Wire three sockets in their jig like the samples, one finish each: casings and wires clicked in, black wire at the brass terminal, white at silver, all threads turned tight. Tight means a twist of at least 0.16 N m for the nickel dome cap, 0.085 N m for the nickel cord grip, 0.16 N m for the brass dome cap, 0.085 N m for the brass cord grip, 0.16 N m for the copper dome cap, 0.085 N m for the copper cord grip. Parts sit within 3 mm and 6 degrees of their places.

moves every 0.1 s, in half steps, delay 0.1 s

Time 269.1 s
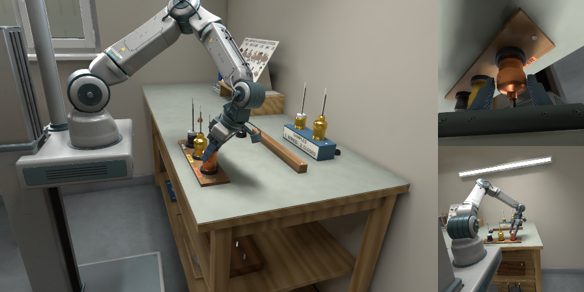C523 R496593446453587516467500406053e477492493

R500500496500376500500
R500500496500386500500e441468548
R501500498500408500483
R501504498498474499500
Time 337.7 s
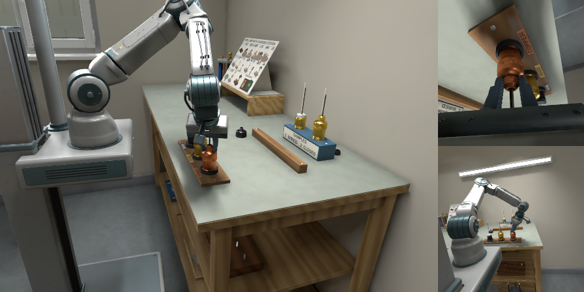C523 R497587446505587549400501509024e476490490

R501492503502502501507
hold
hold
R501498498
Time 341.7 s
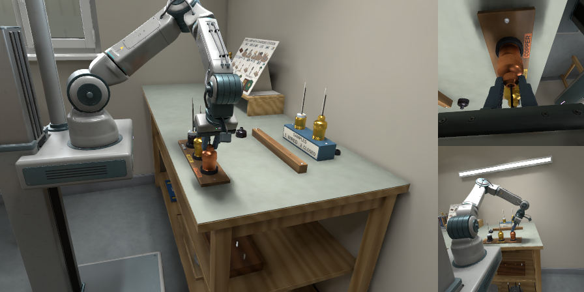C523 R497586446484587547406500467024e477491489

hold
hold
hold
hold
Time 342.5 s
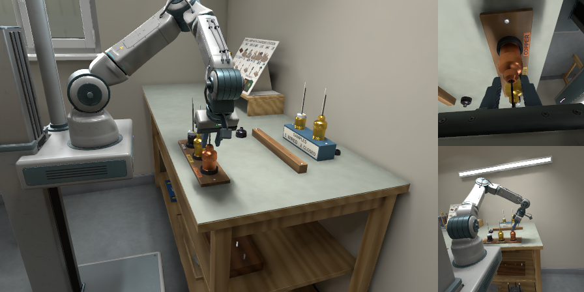C523 R498582444484587547405500469032e477490489

R537470506500496500500
R567486540500492500500e506514519
R587502571500486500500e510528532
R593512586500484500500e513536534
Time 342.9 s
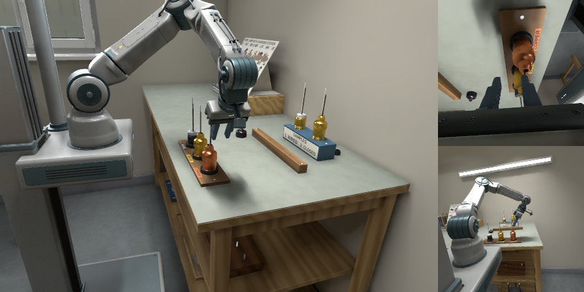C523 R507577447482587547406500465032e476489489

R591516594500482500500e513538534
R585516600500480500536e513538532
R579518608501474498500e512538533
R568520611501470498500e510540532
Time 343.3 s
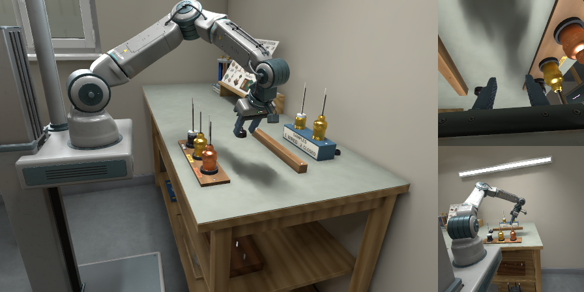C523 R526580466475587543412499452062e479497496

R553520617501466498500e505540537
R538520624501462498500e499538540
R515518628501456498500e491532547
R495518629500452500500e481526553
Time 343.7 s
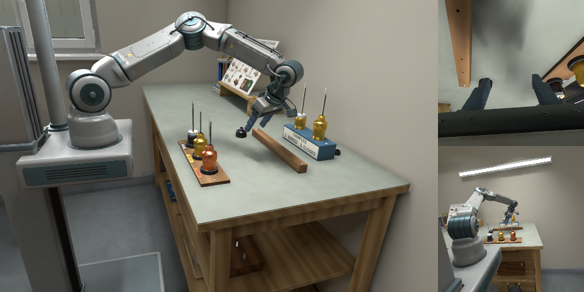C523 R536583487467587537425500434068e480505503

R473516626500448500500e472522560
R461516624500446500500e468518560
R458516621503446499500e464520558
R460518613503450499500e470524552
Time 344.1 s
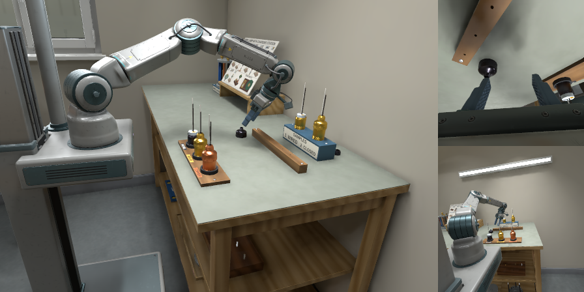C523 R532587516455587521457499410068e476510515

R472528582500464500500
R482536551500478500500
R493528521500490500500
hold
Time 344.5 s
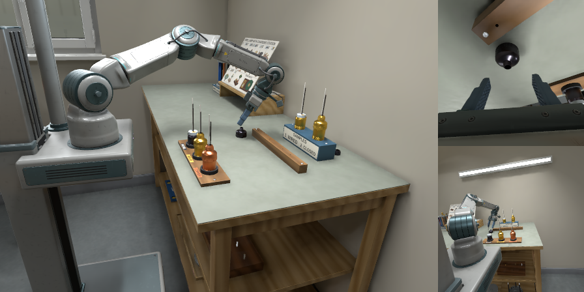C523 R527593531451587510479500402068e472515523

hold
hold
hold
R502524501500500500491
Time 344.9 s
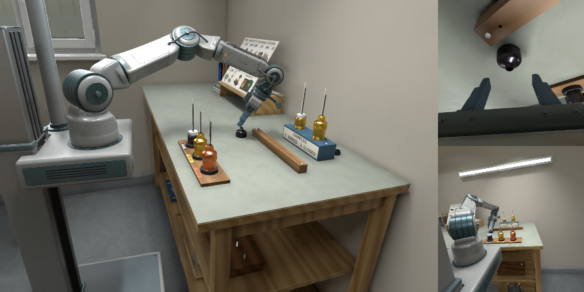C523 R527594531451587510480500402068e472516524

R504546502
R504558500
R503550499
R501536498
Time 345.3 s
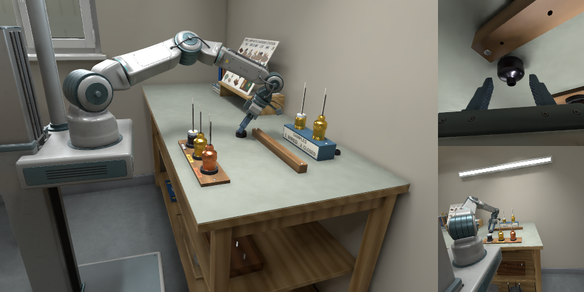C523 R528601532451587510480500402059e473520524

R500520500
R500508500
hold
hold
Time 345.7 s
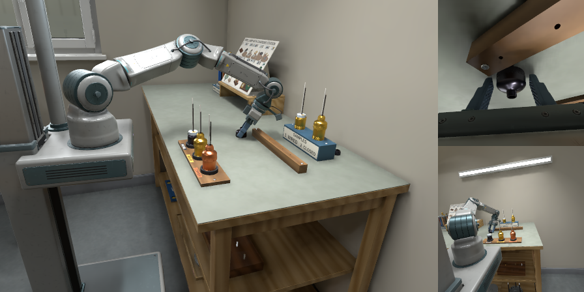C523 R528606532451587510480500402059e474523524

R500500500500500500477
hold
hold
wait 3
R501470498e492488502
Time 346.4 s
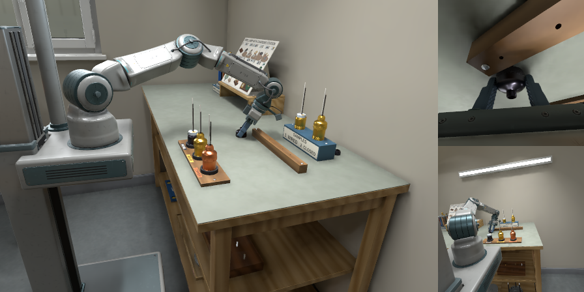C523 R528606532451587510480500402046e474523524

R499442497500498500500e488472501
R488432493501486498500e481462506
R475446487500472500500
R469462486500466500500
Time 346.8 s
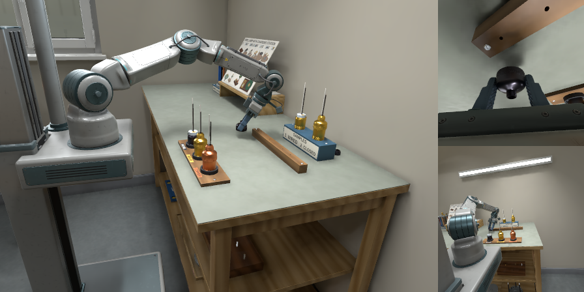C523 R527598531451587508483500401046e472518524

R468468483500462500500
R457462475500448500500
R441450466500430500500
R426440460500414500500e404428531
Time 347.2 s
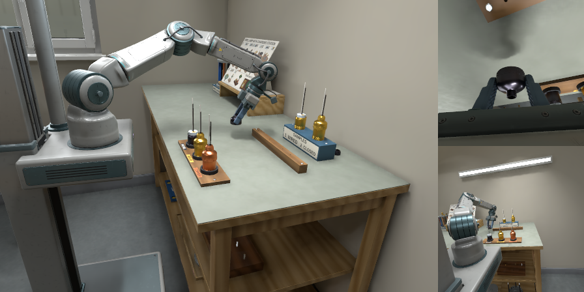C523 R521591528451587497506500400046e465511527

R419434457498404499500e385416525
R417432456498400499500e371406508
R417430456498400499500e364396484
R418430454497400501500e361392460
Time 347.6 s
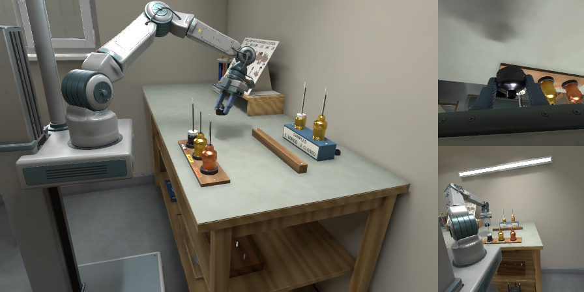C523 R504577520464587467568500427046e443494532

R420430455497400501500e362388431
R421430458498400499500e369388398
R424432459500406500500e384392365
R435448465500420500500
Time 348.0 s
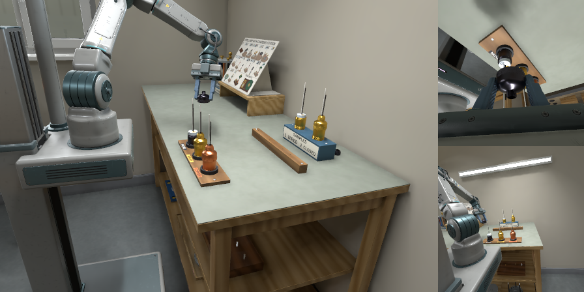C523 R490565513490587451598500479046e415471520

R453466473500440500500
R475484487498466499500
hold
hold
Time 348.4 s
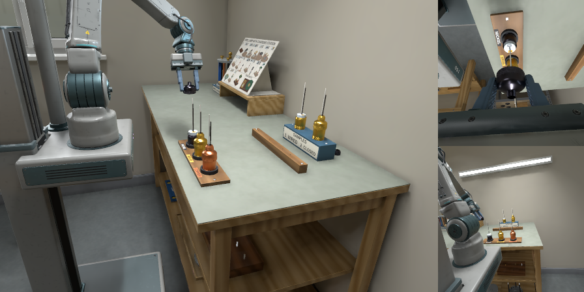C523 R477555506516587453595499531046e404458495

hold
hold
R510500473
R520500450
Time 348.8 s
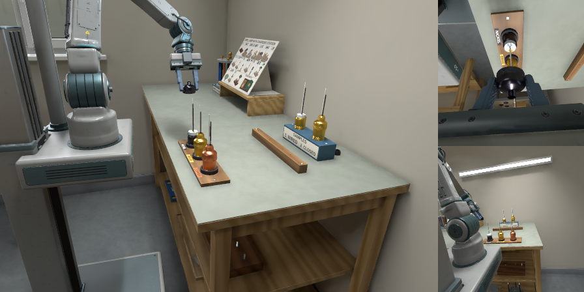C523 R477555506516587453595500532046e404458495

R524500438e513490471
R521502448
R512508470
R505516487
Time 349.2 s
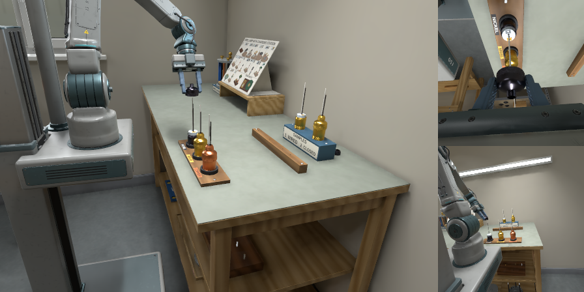C523 R481555496516587453595500532046e406456490

R502526496
R499534502
R499540502
R500542500
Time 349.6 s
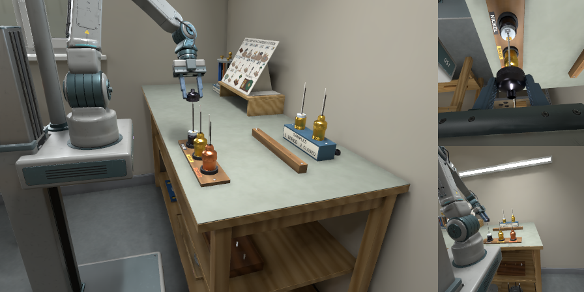C523 R481560494516586452595500532046e407457494

R500542500
R500540500
R500544500502500501500
R500550500
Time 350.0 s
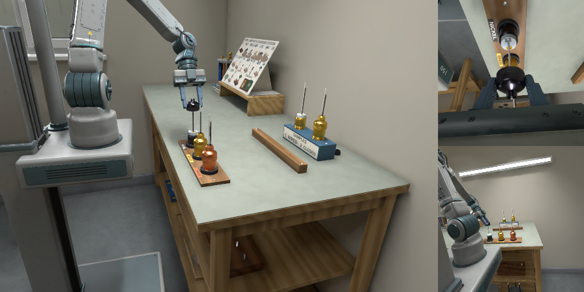C523 R481569494516586452595500532046e408460502

R500564500e516532559
R500572500e520540565
R501568498
R500552500
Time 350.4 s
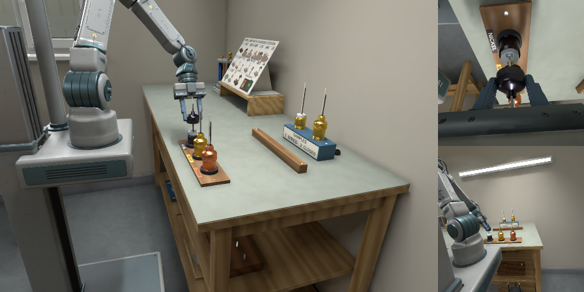C523 R481579494516587453595500531046e412467513

R500536500
R498526499
R500518500
R500514500
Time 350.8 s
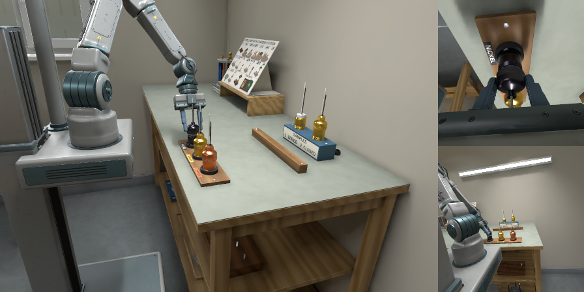C523 R481590494516587453595500532046e416471519

hold
hold
R498504499500524500500
R498506499499550502500
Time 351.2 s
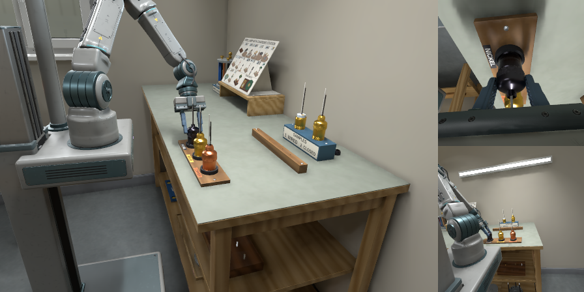C523 R481592494516587453595500532046e416472520

R496508498499578502500e546534529
R496510498500596500500e557542533
R496510498500606500500e567544527
R496510498500608500500e572540518
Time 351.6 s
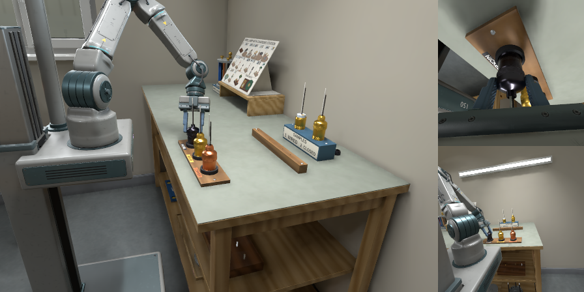C523 R481592494497587450600500493046e424477525

R498510499500608500500e570536508
R497510501500608500500e570530501
R497510501498608499500e563524493
R499510502497610501500e557518487
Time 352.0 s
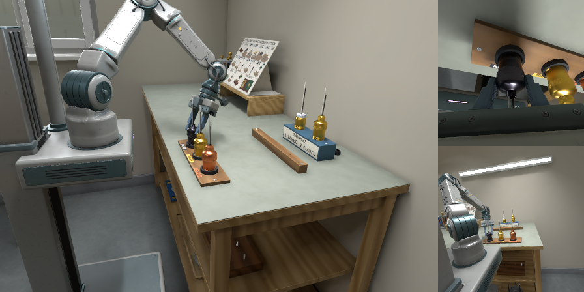C523 R480592495460587470561501421046e438484526

R499510502497610501500e551514482
R499508502499606502500e543506480
R500508500498590499500e527502483
R500508500497568501500
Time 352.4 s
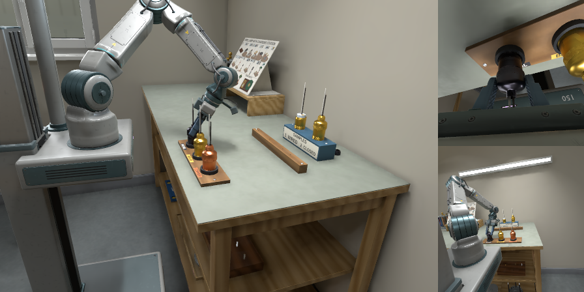C523 R480592496450586505491501400046e447485522

R501508498497538501500
hold
R501508498498504499500
hold
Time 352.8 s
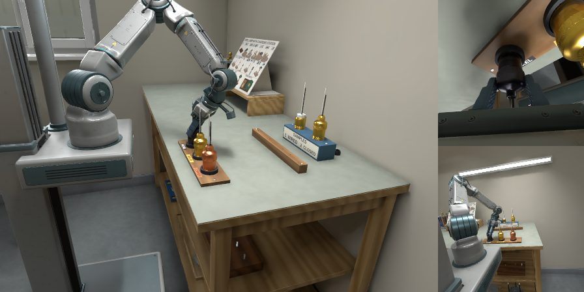C523 R480592496454586521461501408046e450485519

hold
R499508497498462499510
R498508495498422499507e482510525
R499504497498390499500e465506531
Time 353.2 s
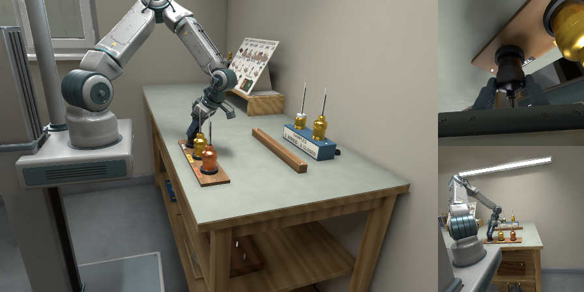C523 R480592495453586517467501406056e449485520

R500496496501380498500
R501496494501374498500e439486522
R503498495501374498500
R504500497498374499500e424476511
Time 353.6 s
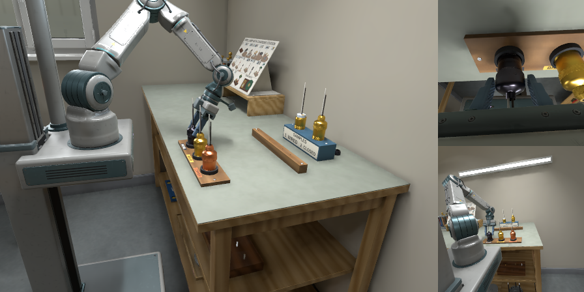C523 R480593494456587478546501411053e441484525

R504500497500374500500
R505500496500374500500e420464489
R505500498501376498500
R504500500501386498500
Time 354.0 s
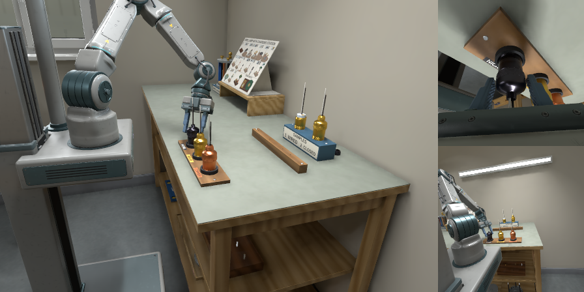C523 R481593494489587451598501480053e426478525

R504500502501408498483
R502504501500476500500
R498508499500546500500e523524526
R496510498499598502500
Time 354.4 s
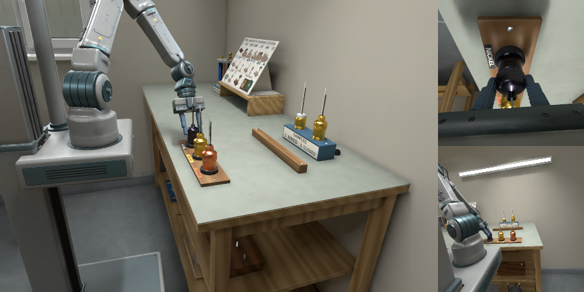C523 R481592494520587455592500540046e416472520

R496510500499620502500
R496512500498628499500e581552532
R496512500498630499500e582550521
R495512502498630499500e581542509
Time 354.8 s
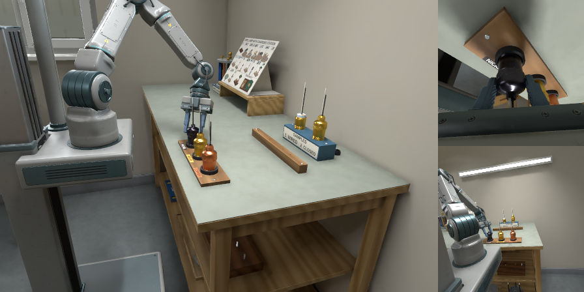C523 R481593494482587454594501465046e429480526

R496512503499630502500e580534495
R498512504499630502500e573526487
R498510504499628502500e560518480
R500510504497622501500e548508478
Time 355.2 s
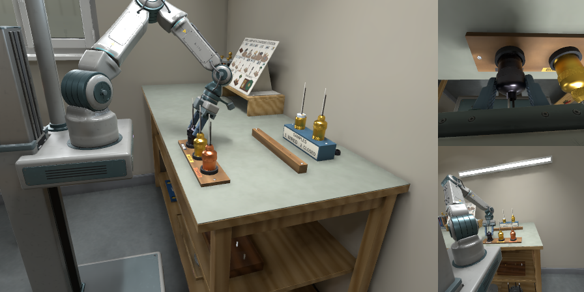C523 R480593495453587485532501405046e443485524

R501510503497602501500e534502479
R500506500499532502500e512504495
R499502497499454502510
R500500496498402499507e468504526
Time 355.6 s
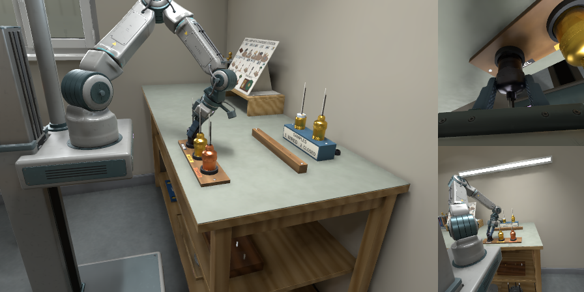C523 R480593496452587515471501404046e449485520

R502498496498382499500
R503496495498376499500e441490525
R504498497500374500500
R502500496501374498500e423474509
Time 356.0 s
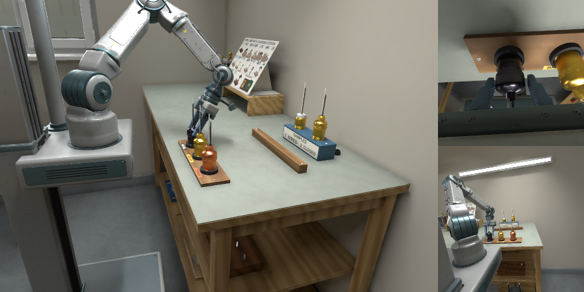C523 R480593495456587477546500411053e441485525

R504500497501374498500
R504500497500374500500
R505500498500376500500e426460477
R505500498501386498500
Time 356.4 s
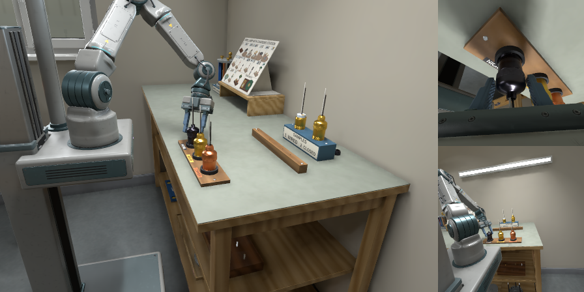C523 R481592494490587451598500480053e426478525

R504500502501408498483
R502506501500474500500
R498508499500546500500
R496510498499598502500e552544539
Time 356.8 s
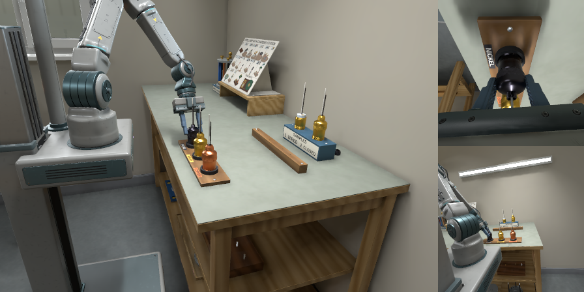C523 R481592494519587454593500538046e416472520

R496512498500620500500
R496512500500628500500
R496512500498630499500
R496512503499632502500e586542509
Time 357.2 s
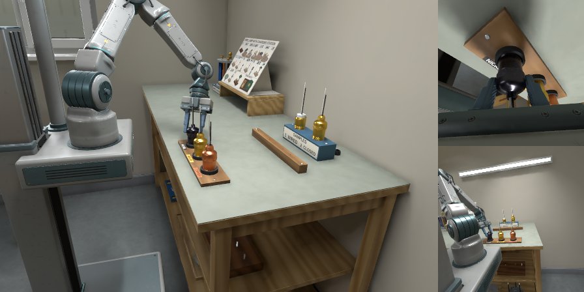C523 R481593494483587454594500465046e428480526

R496512503499632502500e580536499
R498512504499630502500e571528490
R498512504497628501500e560516480
R500510504497622501500e548508478
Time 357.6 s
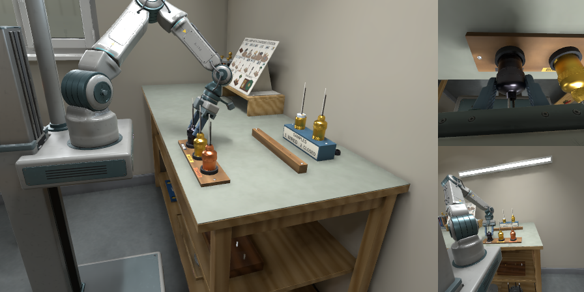C523 R480593495453587485532501405046e443485524

R501510503499602502500e534504479
R500506500499532502500e512504495
R499502497497456501510
R500500496498404499507e470504527
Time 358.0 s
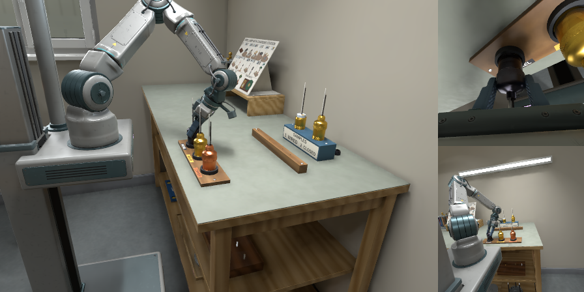C523 R480593496452587515472501404046e449485520

R502496496500382500500
R503496495500376500500e441490525
R504500497501374498500
R504500497501374498500
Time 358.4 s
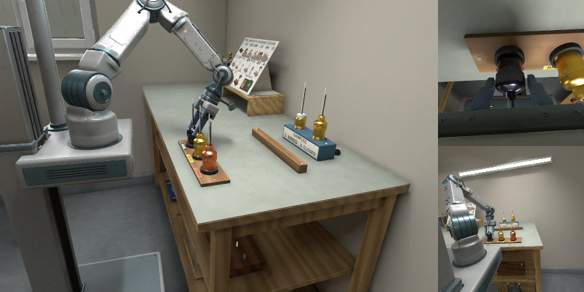C523 R480592495455587477546500411053e441484525

R504500497501374498500e421468499
R506500497498374499500
R505500498498376499500
R504500500500386500500
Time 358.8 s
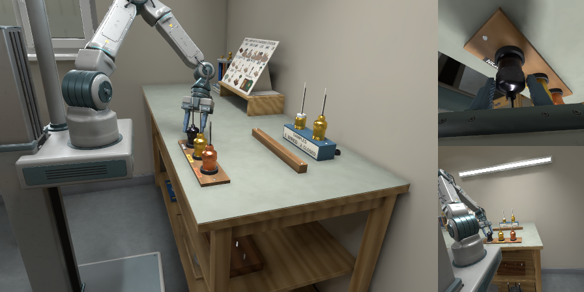C523 R481592494490587451598500480053e425478525

R504500502503402499500e446466469
R503500504501440498500
hold
R503500499500498500500
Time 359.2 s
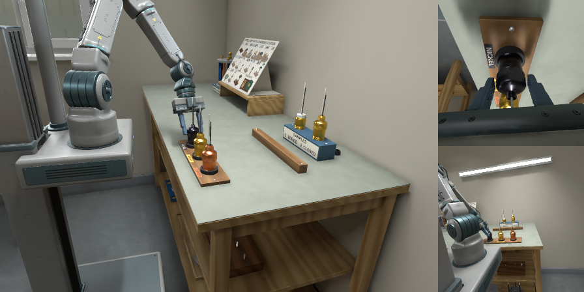C523 R481592494522587456589500545053e415471520

hold
hold
R498506499498536499483
R497510496498572499500
